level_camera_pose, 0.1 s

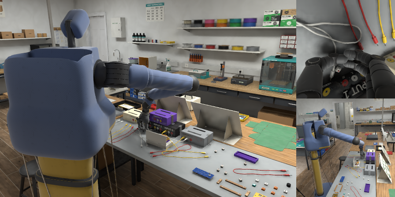R -62 877 1889, -15 95 27, -49 -30 82, 0, tips 0 -6 156, 15 5 158, -15 4 158. Base. Camera 890, 0 30 95, 100 1 0
R484719722485595527451470582000t500500500i500500500m500500500 B500500500

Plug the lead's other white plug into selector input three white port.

R484721722485595527451469582000t500497502i500502501m500502501
